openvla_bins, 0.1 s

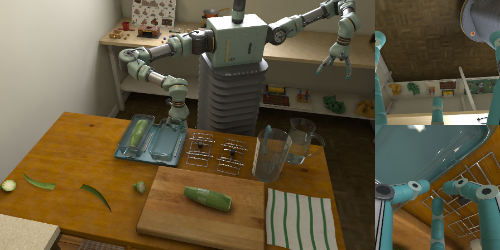R -39 21 1391, 0 76 65, 99 -9 10, 20, tips 0 -21 143, 15 8 141, -15 9 141. L 737 -275 1448, 0 76 65, -97 15 -18, 142, tips 0 82 147, 71 -41 147, -71 -41 147. Base. Camera 1031, 0 -76 -65

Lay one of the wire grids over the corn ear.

146 131 126 128 122 123 79 128 127 128 131 129 129 126 129 129 128 128 128 128 128 128 255 128 128 128 128 128 128 128 128 128 128 128 128
